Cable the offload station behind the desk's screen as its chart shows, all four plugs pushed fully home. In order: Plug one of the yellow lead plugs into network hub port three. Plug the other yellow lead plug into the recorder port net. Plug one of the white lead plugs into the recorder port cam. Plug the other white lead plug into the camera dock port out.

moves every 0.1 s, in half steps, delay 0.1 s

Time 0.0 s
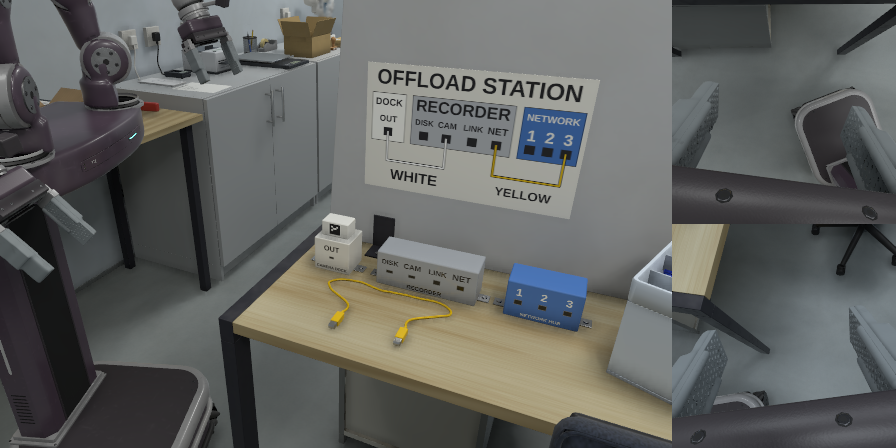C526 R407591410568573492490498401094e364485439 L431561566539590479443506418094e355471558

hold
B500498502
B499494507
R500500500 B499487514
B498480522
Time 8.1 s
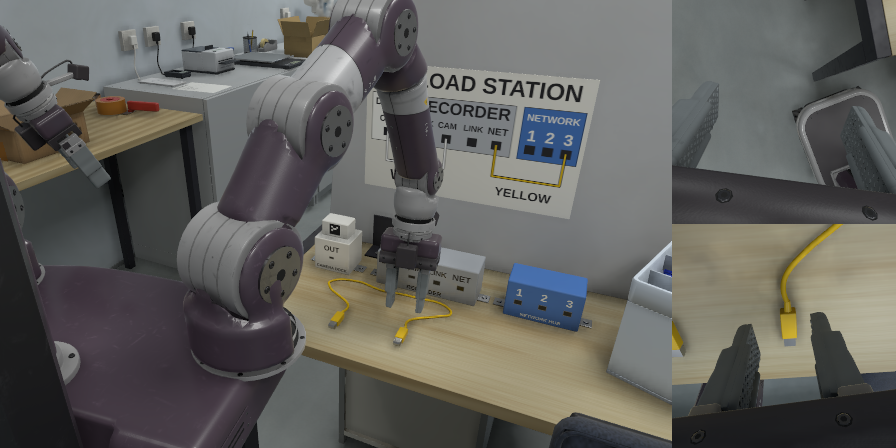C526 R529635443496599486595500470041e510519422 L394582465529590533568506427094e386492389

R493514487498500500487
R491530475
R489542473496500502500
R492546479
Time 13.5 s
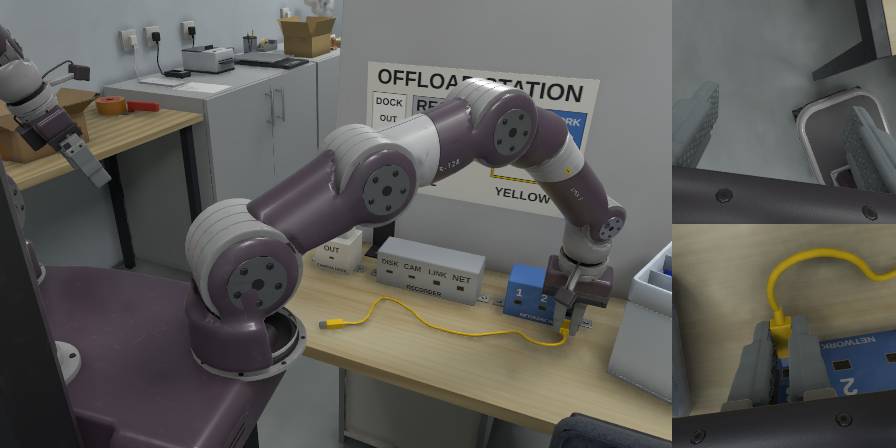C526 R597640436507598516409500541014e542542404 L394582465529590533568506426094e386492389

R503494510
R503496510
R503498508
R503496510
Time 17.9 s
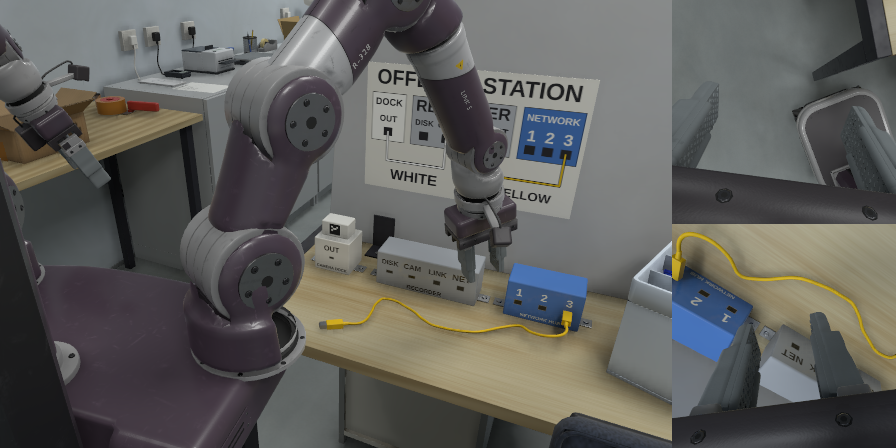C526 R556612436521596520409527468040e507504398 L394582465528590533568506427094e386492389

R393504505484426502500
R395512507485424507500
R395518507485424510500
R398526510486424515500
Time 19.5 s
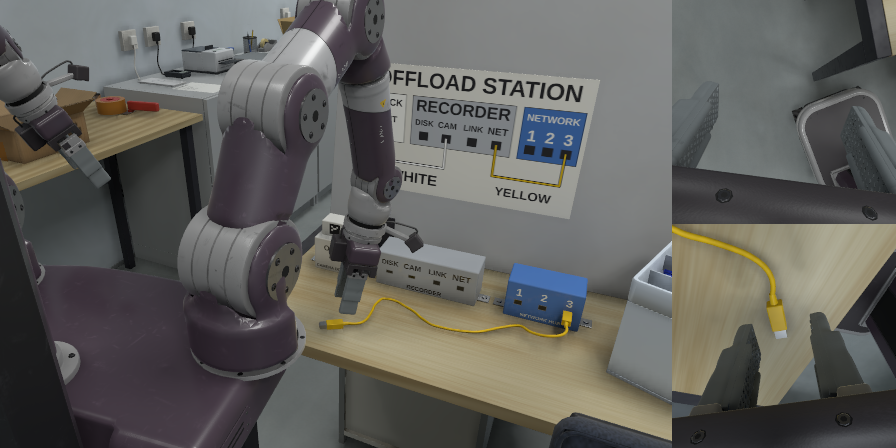C526 R503634444480598496516499401040e500515420 L394582465529590533568506426094e386492389

R490514503
R483528504500504498500
R483538504
R486544503502504498500
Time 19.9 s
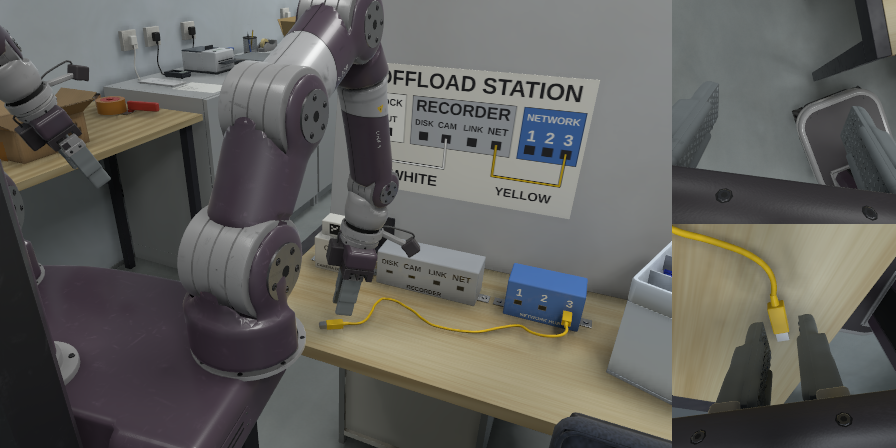C526 R501637445480598496514499401024e499517422 L394582465529590533568506427094e386492389

R490540501
R496530502
R498518500e506514517 Le500500498
R500510498500500500476
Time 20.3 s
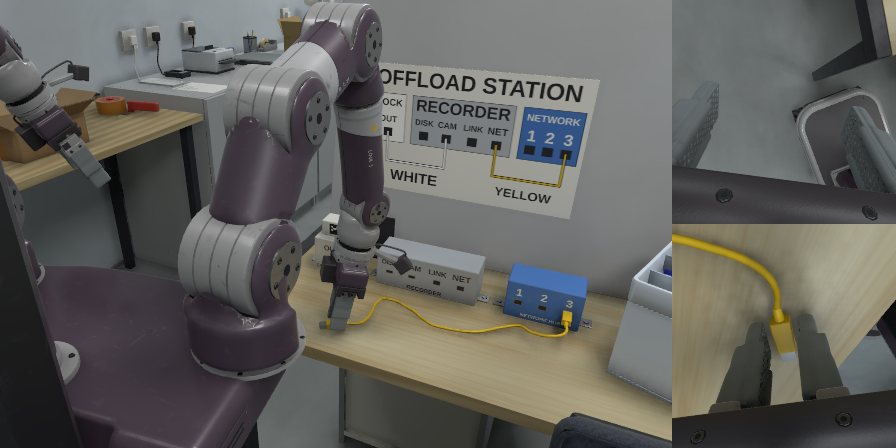C526 R499645446481598497513500401024e500524427 L394582465529590533568506426094e386492389

hold
hold
hold
hold
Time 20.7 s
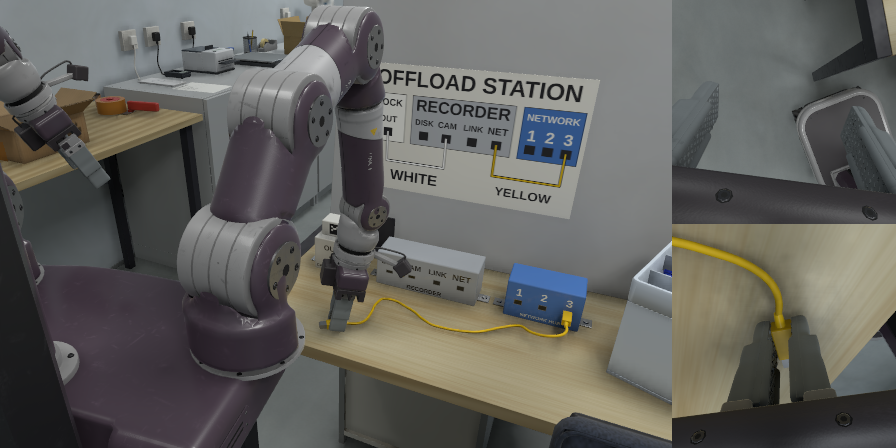C526 R499647446481598498513500401014e501524428 L393582465529590533568506426094e386492389

hold
R508486501498506498500
R517468506496518496500
R531460509495540491500
R539464508493560489500
R546472505495574487500
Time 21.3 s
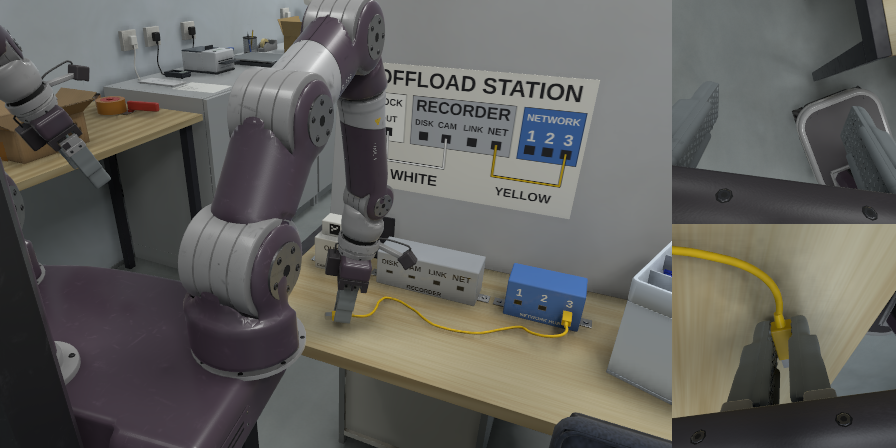C526 R503642447484599498499498400014e501520426 L394582465529590533568506426094e386492389

R550478505497580486500
R552482505501582486500
R552486503503584488500
R554488504505582490500
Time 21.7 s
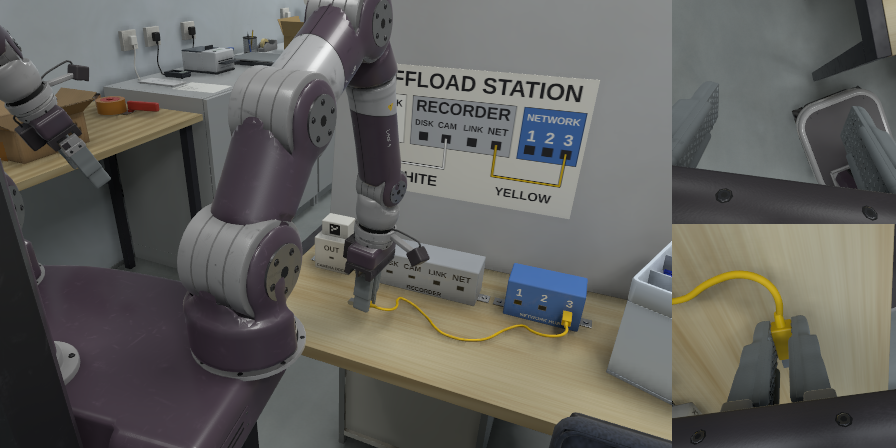C526 R513637448493600503445499416014e502516422 L394582465529590533568506426094e386492389

R556490504505584492500
R556492502507584495500
R558496502509584495500
R560498504512582499500
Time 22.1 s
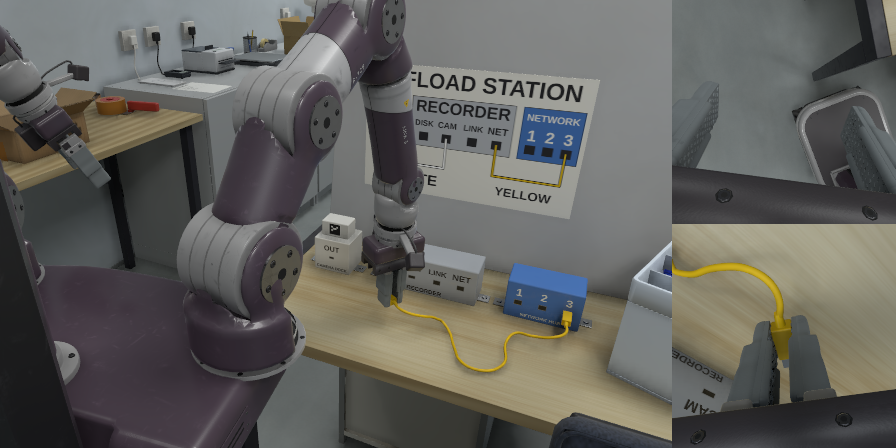C526 R523635449500600508411504455014e506515419 L394582465529590533568506426094e386492389

R564498505514580501500
R568502503514580505500
R574506506515572506500
R575514510514548503500
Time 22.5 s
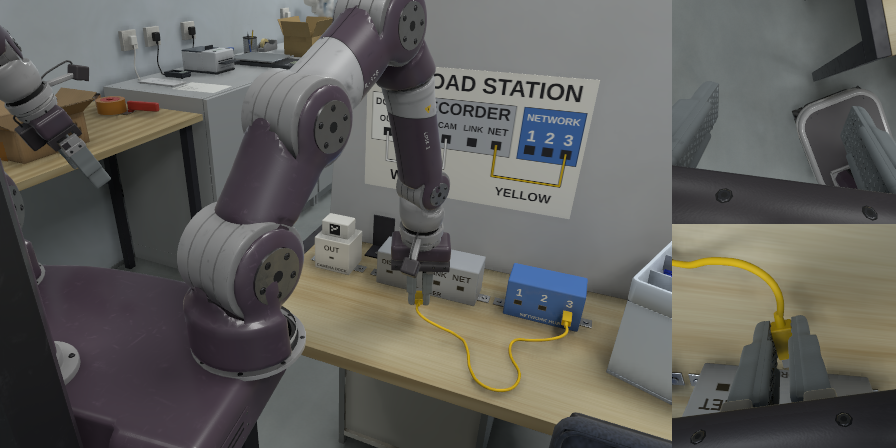C526 R538635449507599515402504520014e512517416 L394582465529590533568506426094e386492389

R571518513510520501500
R552520518508504499500
R530518517
R513510511
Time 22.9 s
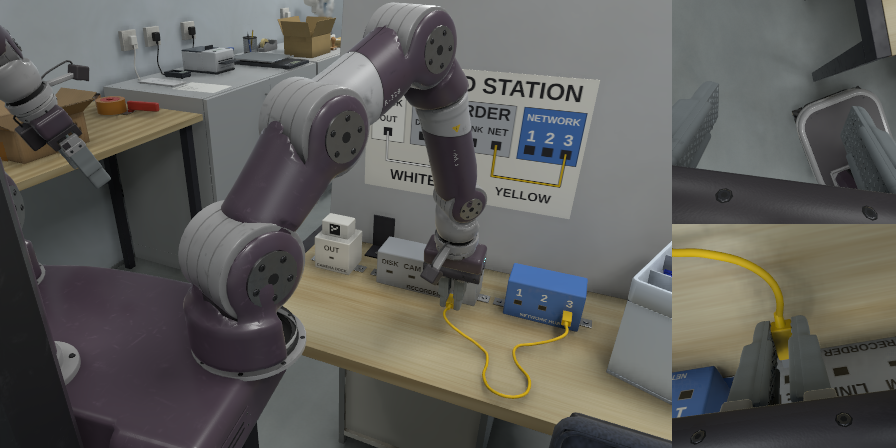C526 R552639452509597521409499541014e520523416 L394582465529590533568506426094e386492389

hold
hold
hold
hold
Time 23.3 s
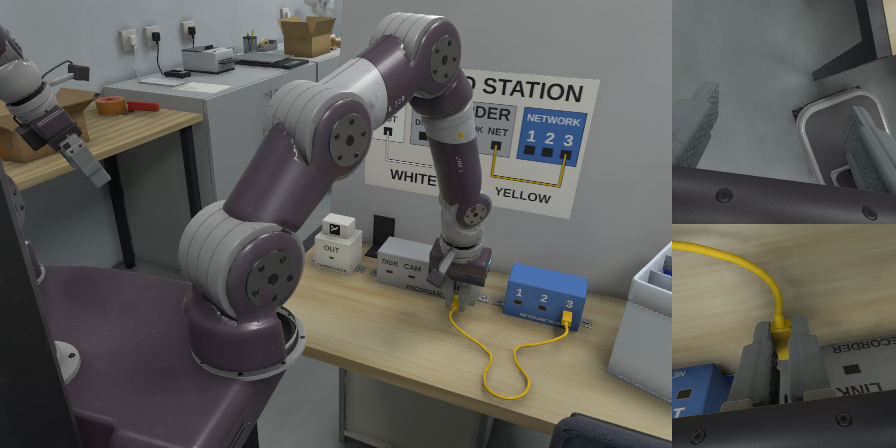C526 R554640453509597522409500541014e521525416 L394582465529590533568506426094e386492389

hold
R498498498
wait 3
R498496502
R499496506498500500500
R499496508496500500500
R499494510496502502500
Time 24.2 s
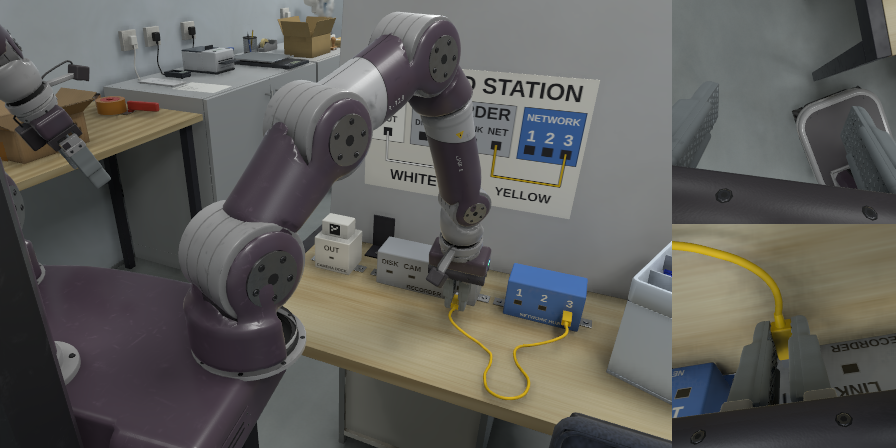C526 R554640454509597522409500541014e521525417 L394582465529590533568506426094e386492389

R499494510496502502500
R501494510
R501496508498500500500
R503496510
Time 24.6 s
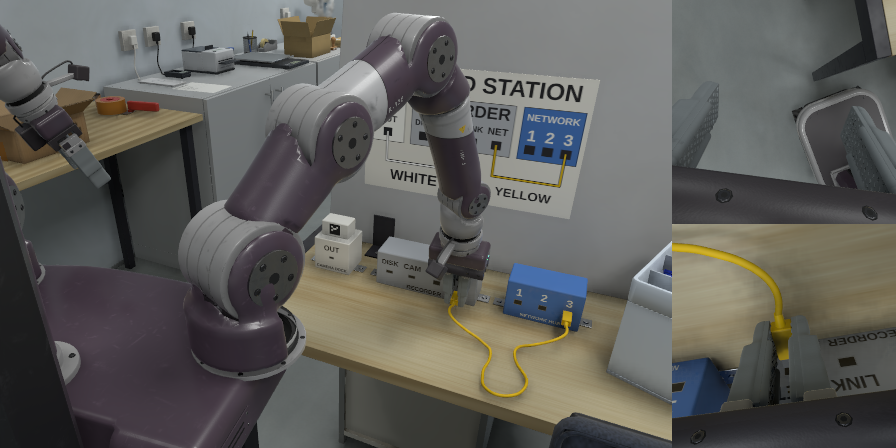C526 R554640456509598519409500542014e521526418 L394582465529590533568506426094e386492389

R505498511
R505498511
R503498508
R503498510
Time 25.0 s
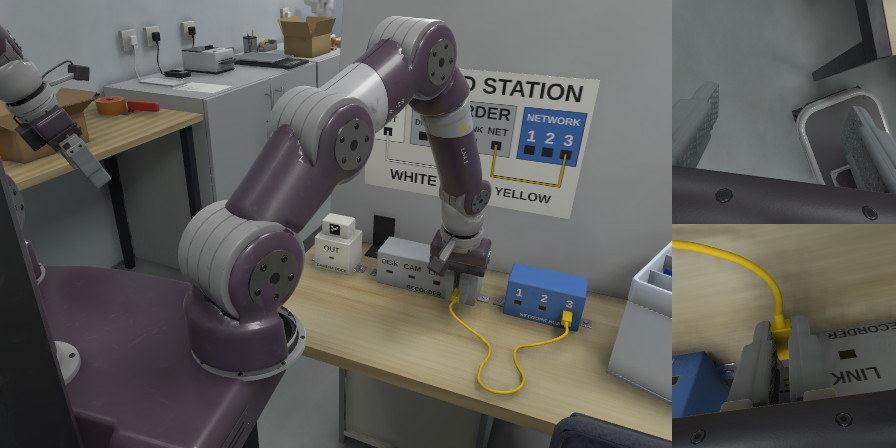C526 R555640458509598518409500542014e521527420 L394582465529590533568506426094e386492389

R505498513
R507498515
R506498517
R508498519
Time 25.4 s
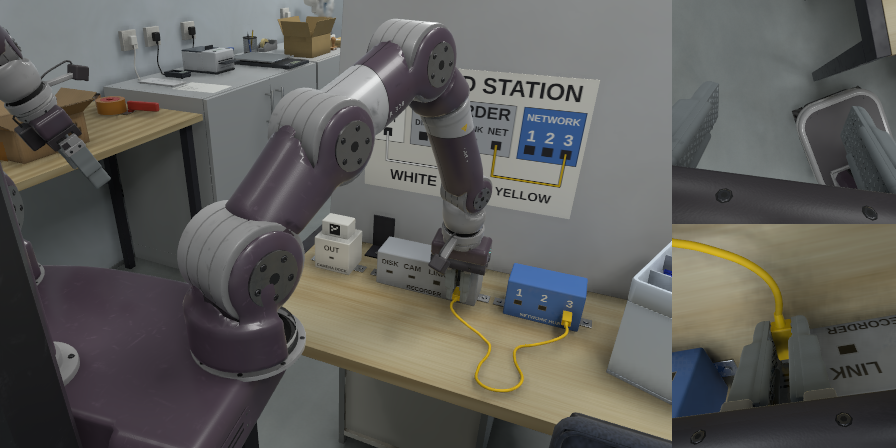C526 R556640459508598517409500542014e521528420 L394582465529590533568506426094e386492389

R510498523
R510498523
R510498523
R500500502500500500500
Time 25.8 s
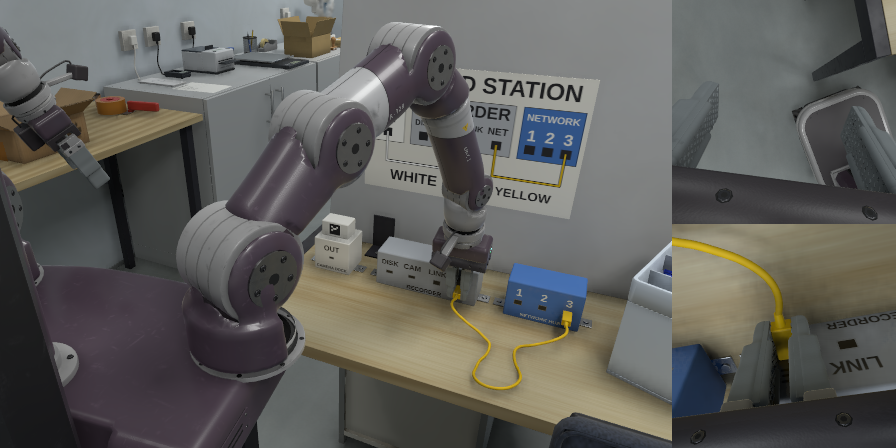C526 R556639460508598516409500542014e521529421 L393581464529590534568506426094e386492389

R502500502502500498500
hold
hold
hold
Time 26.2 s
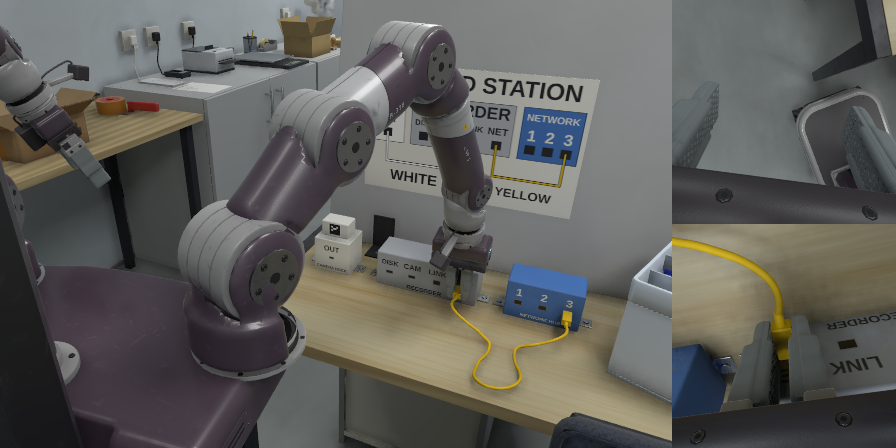C526 R556639460508598516409500542014e521528421 L394582465529590533568506427094e386492389

hold
R500498502504498498500
R498498498
hold
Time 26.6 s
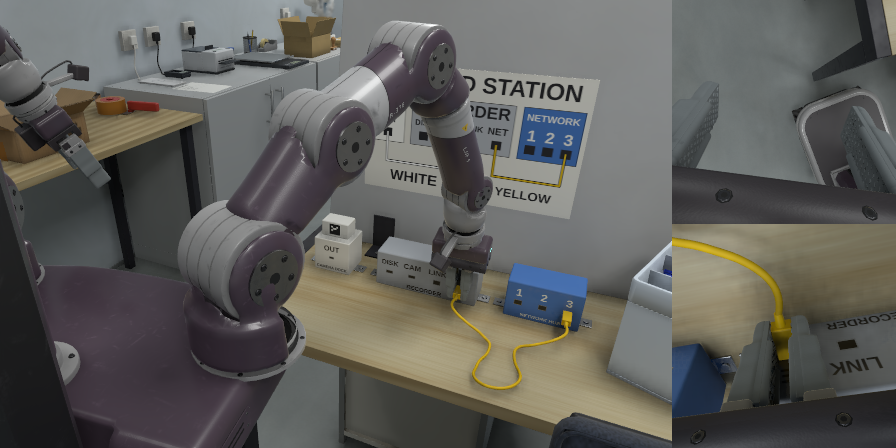C526 R556640460508598518409500541014e521528421 L394582465529590533568506426094e386492389

hold
R500496502
R502496504
R501498506
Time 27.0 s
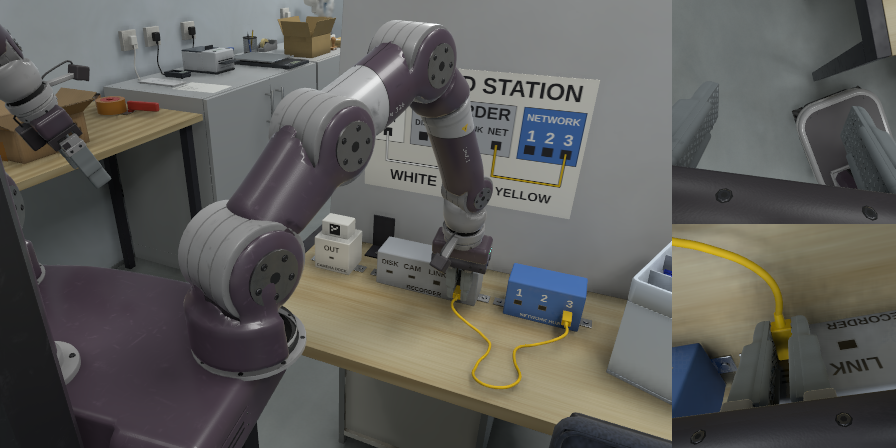C526 R556640460508598518409500541014e521528421 L394582465529590533568506426094e386492389

hold
hold
hold
R502498504502500498514
hold
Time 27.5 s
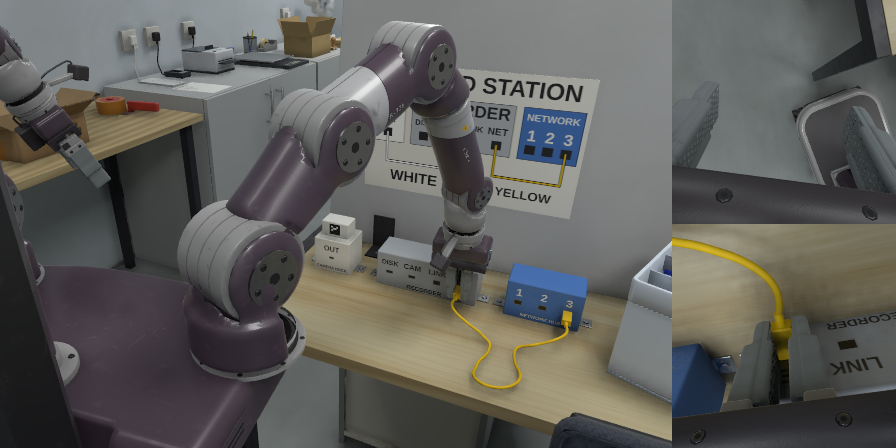C526 R556640460508598518409500541014e521528421 L394582465529590533568506426094e386492389

R498498498500500500500
R495494493
R487478489
R474460481500496498500
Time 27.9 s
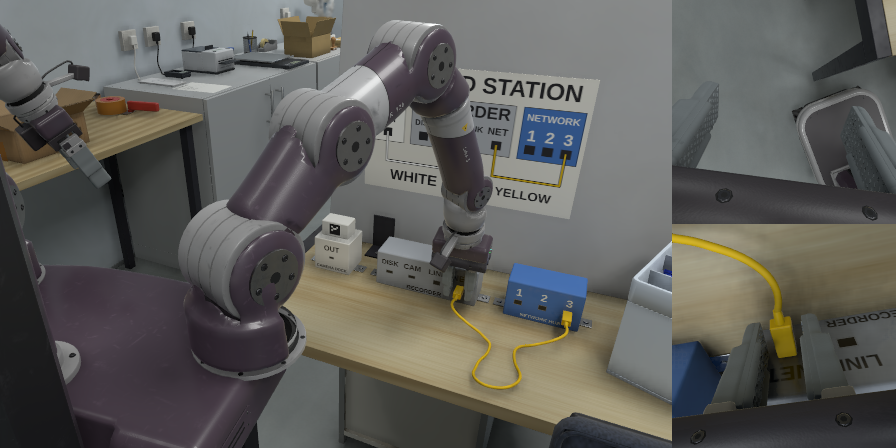C526 R556639461509598518409500541028e521528421 L394582465529590533568506427094e386492389

R455450473499480494500
R437452467495460489540
R429458466493440489540
R427464466489426489534
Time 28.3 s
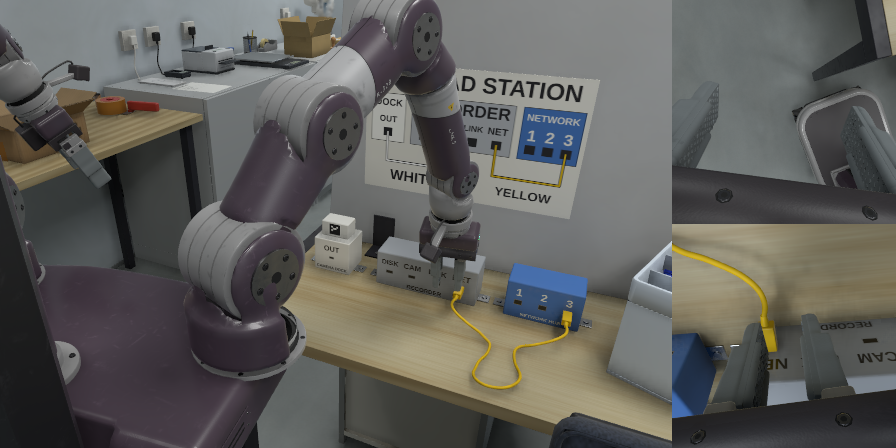C526 R548631456510598518404505528036e514518416 L394582465529590533568506426094e386492389

R429470466489420489500
R431474469489418487500
R431476471489418489500
R430478473489418489500
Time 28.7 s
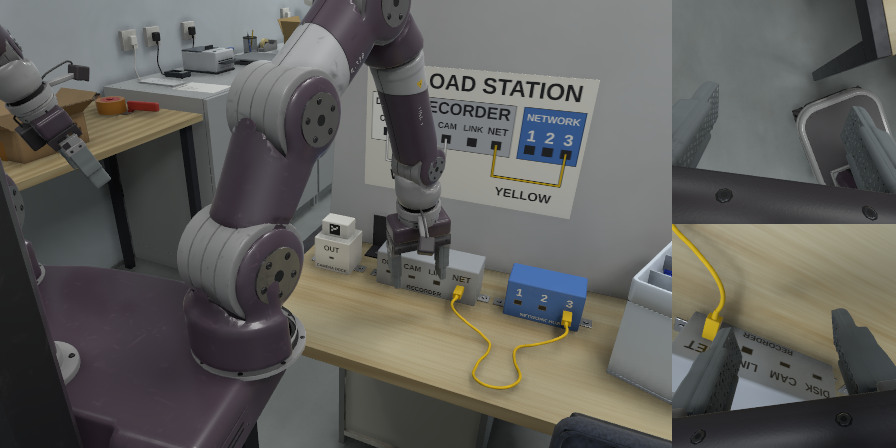C526 R534624450510598517404514474070e504509411 L394582465529590533568506426094e386492389

R432480473489418491500
R432480473491418491500
R435482471491418493500
R435484471491418493500
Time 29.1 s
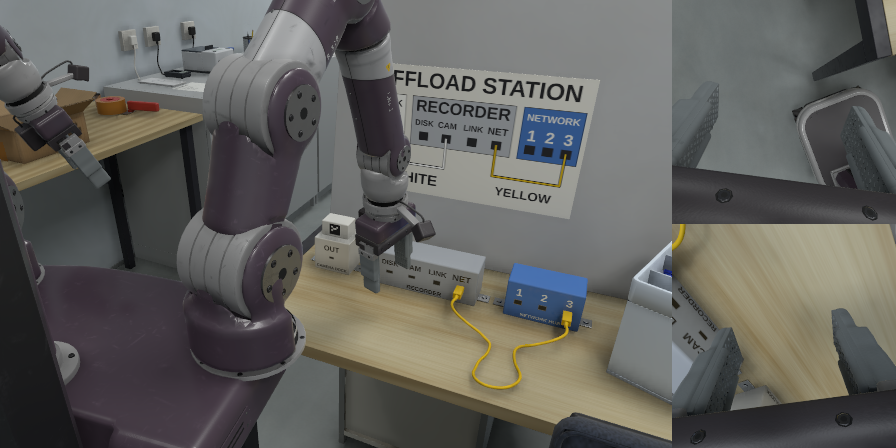C526 R520620445509598515436517425070e495503407 L394582465529590533568506426094e386492389

R436484475493416493500
R436484475493416493500
R436484475493416493500
R436484473493416493500
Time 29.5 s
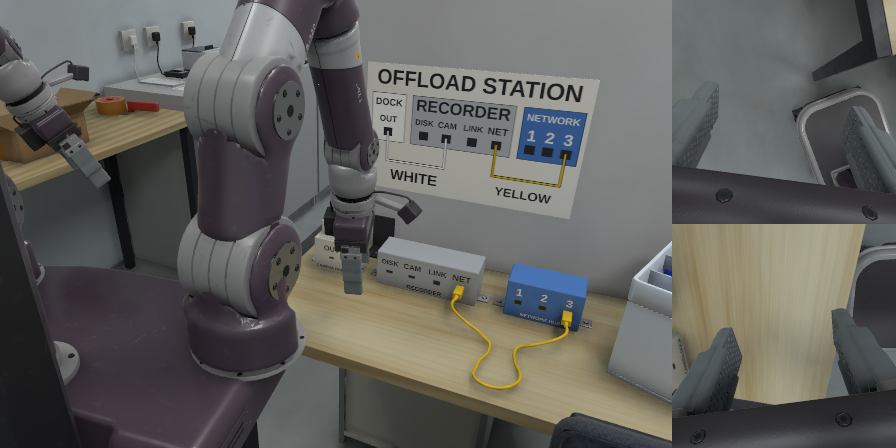C526 R507617440506599514490514401070e488499401 L394582465529590533568506426094e386492389

R436486475494416495500
R440488476496418496500e470494463 Le500498500
R450490481496428496500
R457490484498440496500
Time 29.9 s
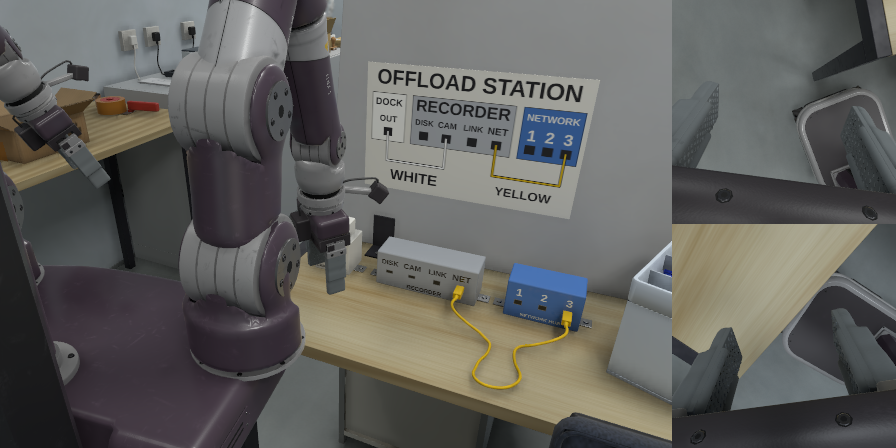C526 R494614435504599512548509413070e481497395 L394582465529590533568506427094e386492389

R467492487498458498500
R475494489500474500500
R486496495500488502500
hold
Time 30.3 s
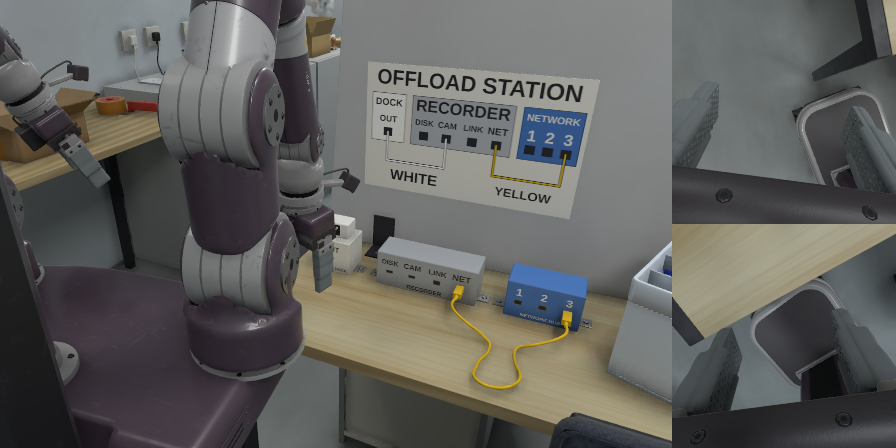C526 R487612432503599513573506432070e477496390 L393582465529590533568506426094e386492389

hold
R500500500500500500500
hold
B500501498
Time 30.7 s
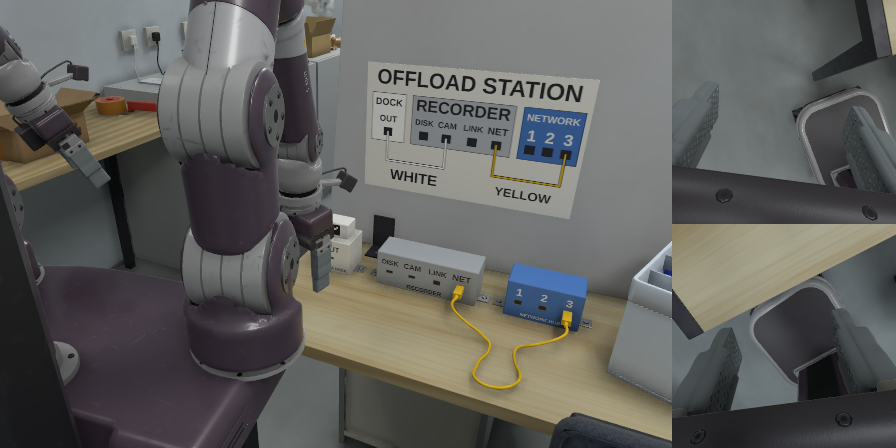C526 R486612432502599513574507433070e477496390 L394582465529590533568506426094e386492389

B500505494
B501510489
B503516483
B504521476
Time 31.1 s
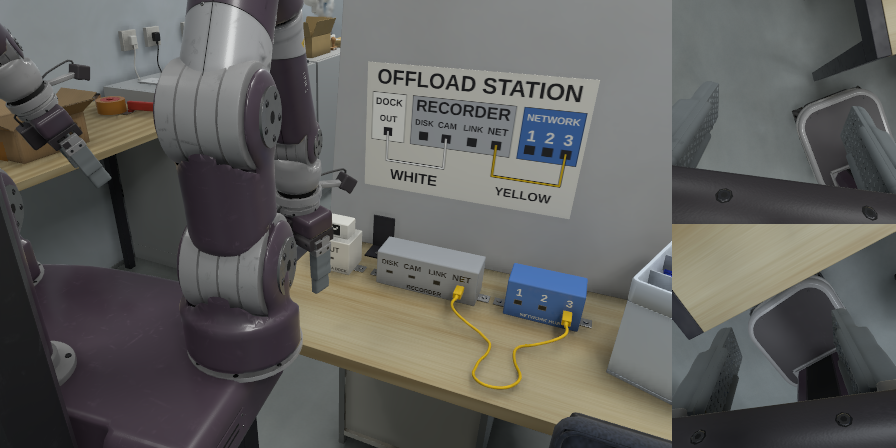C526 R485612432502599513573507432070e476496390 L394581466529590533566506425094e384492390

B504526470
B505532464
B506537459
B508542453
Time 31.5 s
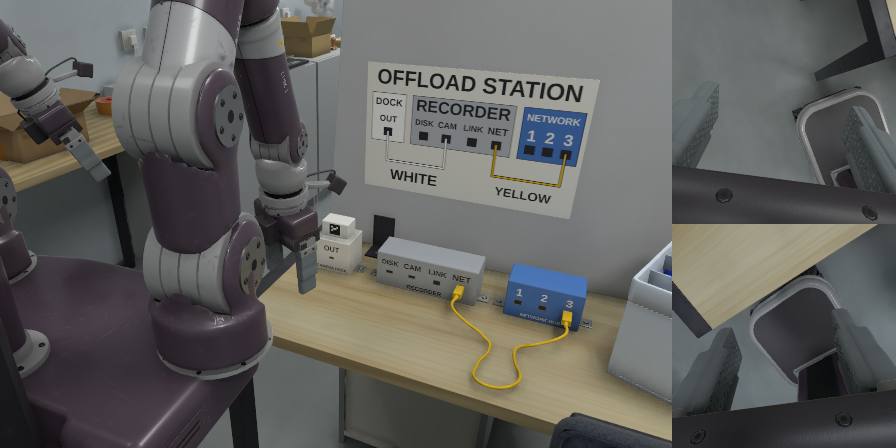C526 R481612431503599512567507427070e468496390 L392582473532590530560506420094e376492398

B509546448
B509550443
B510553439
B512558434
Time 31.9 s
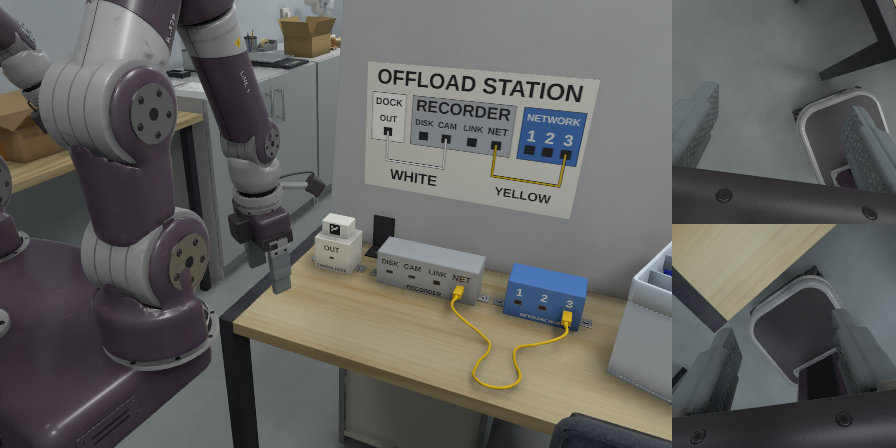C526 R472612432505599512556507417070e453496393 L390582486536590525548506412094e364492414

B512561431
B513566425
B514567424
B515570420
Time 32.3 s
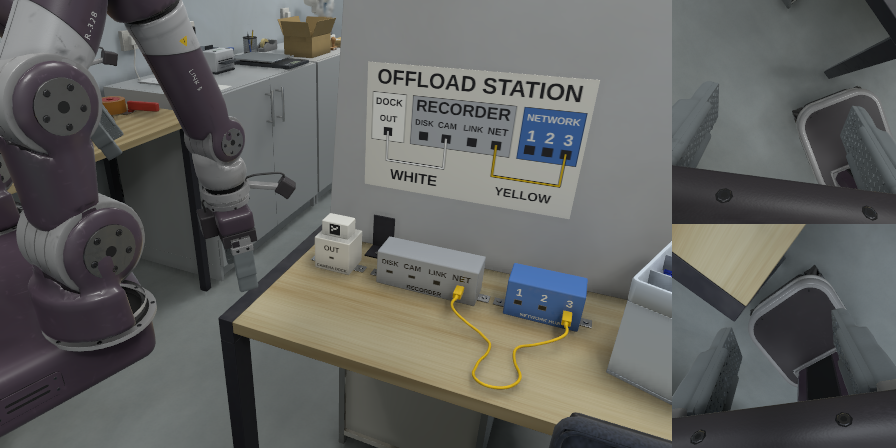C526 R460612434507599511538507408070e434496400 L391582503540590518529506405094e351492439

B515571419
B516573417
B516574415
B517577412
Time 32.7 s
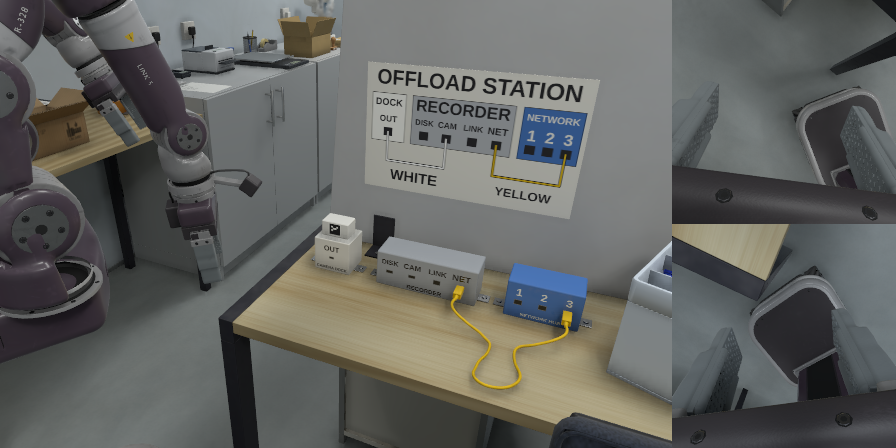C526 R448612440510599509516507402070e415496413 L396582524543590508506506400094e343492470

B517577412
B517577412
B516575414
B516575415
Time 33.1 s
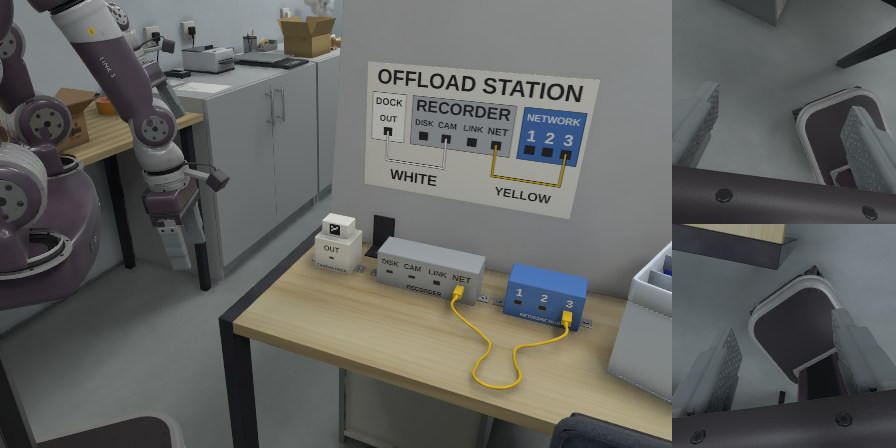C526 R436612449512599506491507401070e397496431 L408582543544590497481506402094e342492504

B516574416
B516573417
B515571420
B514568422
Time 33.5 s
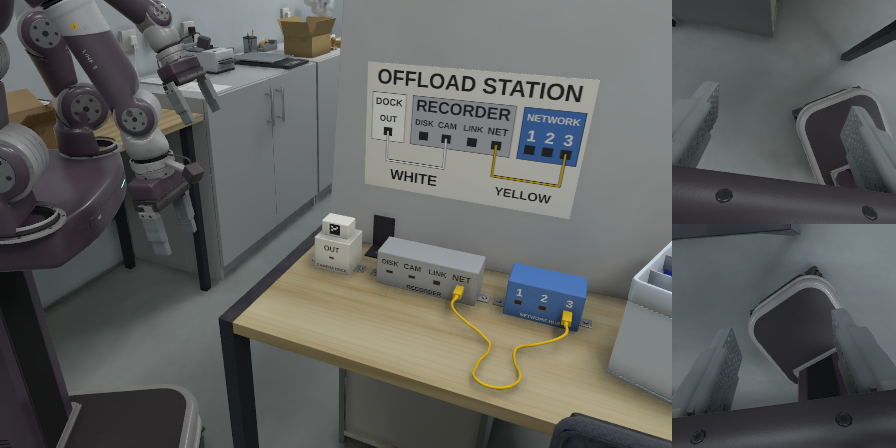C526 R428612461513599503467507406070e386496453 L423582559542590486457506410094e350492537

B514566424
B513563428
B512560432
B511556437
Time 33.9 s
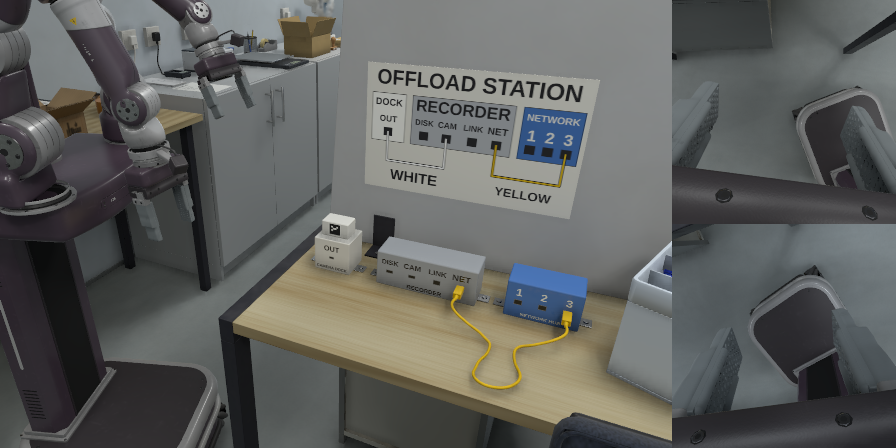C526 R423612473513599500447507416070e380496474 L440582569538590477439506421094e364492564

B510552441
B509548445
B508543450
B507539456
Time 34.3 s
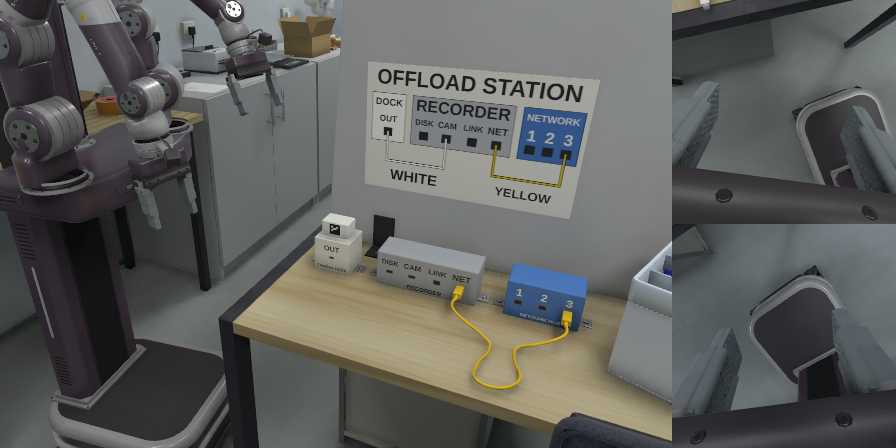C526 R421612483513599498433507426070e378496491 L454582575533590471426506433094e378492583

B506534462
B505530467
B504524473
B503519479
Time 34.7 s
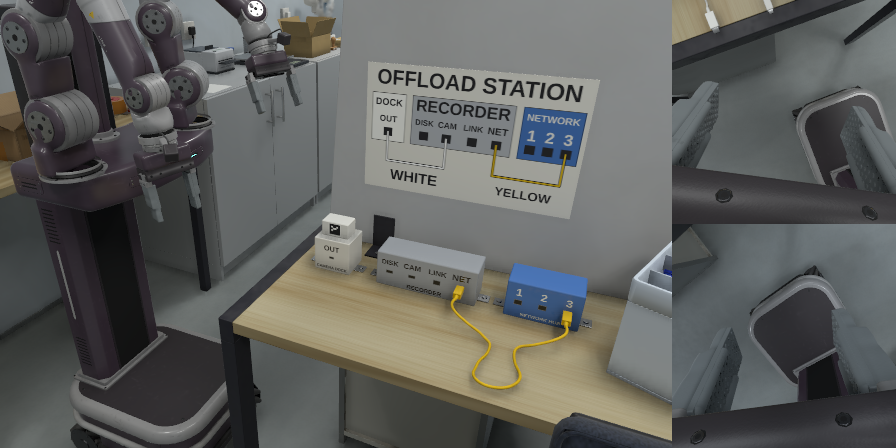C526 R420612489512599496425507434070e379496503 L464582577529590467419506442094e390492594

B502513485
B501507491
hold
hold
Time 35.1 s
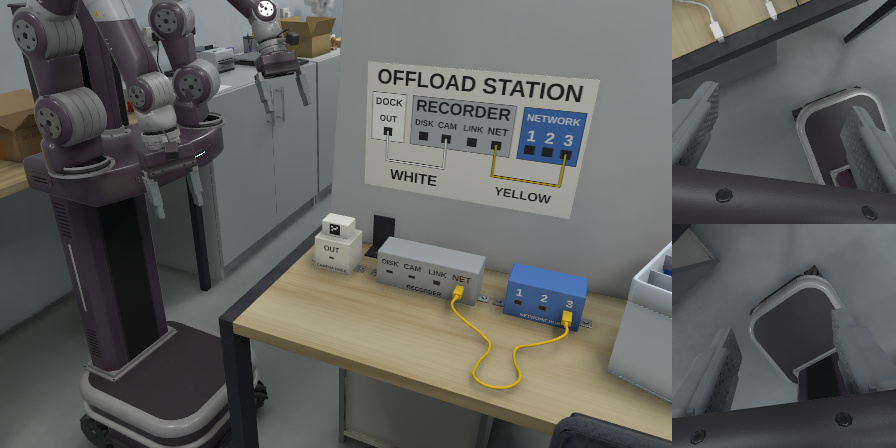C526 R421612492512599496422507438070e380496507 L468582578528590466416505446094e395492598

hold
hold
hold
L516516500506492505460
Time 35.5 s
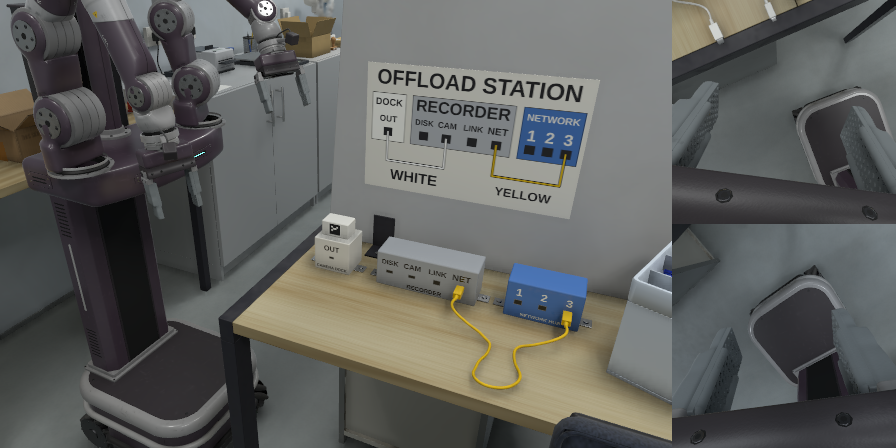C526 R420612492512599496422507438070e380496507 L468582577528590466416506446094e395492598

L534536498511482507460
L557558494515474508467
L571572495519472508500
L579584492519472506500
